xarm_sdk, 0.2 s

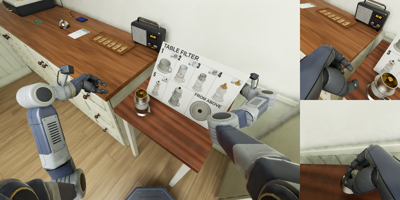R 680 -431 67, 53 65 -54, 77 -64 0, 2, tips 15 35 124, 16 59 125, 7 44 65, -10 41 58, -21 40 53. L 512 188 208, 21 -69 -69, -96 -29 0, 11, tips 16 -29 124, 16 -66 126, 6 -44 74, -10 -41 66, -21 -39 59. Base. Camera 110 -2 630, 62 0 -78, -1 -100 0
right.set_servo_cartesian([679.8, -431.1, 67.2, -179.9, -57.1, 50.5])
right.set_gripper_position(20)
right.move_thumb(15.1, 34.5, 124.0)
right.move_index(15.7, 59.3, 125.1)
right.move_middle(6.7, 44.3, 65.4)
right.move_ring(-9.5, 40.5, 57.9)
right.move_little(-21.0, 39.8, 52.5)
left.set_servo_cartesian([511.7, 188.2, 207.9, 179.7, -46.1, -72.8])
left.set_gripper_position(98)
left.move_thumb(15.6, -28.6, 124.4)
left.move_index(15.6, -65.6, 125.9)
left.move_middle(6.3, -43.6, 74.2)
left.move_ring(-9.7, -40.6, 65.5)
left.move_little(-21.4, -38.9, 59.4)
base.move(0.0, 0.0, 0.0)

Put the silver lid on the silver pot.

right.set_servo_cartesian([682.9, -431.6, 113.2, -179.9, -57.1, 50.5])
right.set_gripper_position(3)
right.move_thumb(16.3, 47.9, 119.8)
right.move_index(17.7, 46.2, 121.2)
right.move_middle(6.6, 44.3, 63.4)
right.move_ring(-10.5, 41.5, 56.9)
right.move_little(-20.5, 40.0, 52.4)
left.set_servo_cartesian([511.5, 188.4, 208.0, 179.7, -46.1, -72.8])
left.set_gripper_position(93)
left.move_thumb(15.9, -28.1, 124.4)
left.move_index(15.5, -65.3, 125.8)
left.move_middle(6.3, -43.8, 74.3)
left.move_ring(-9.7, -40.5, 64.8)
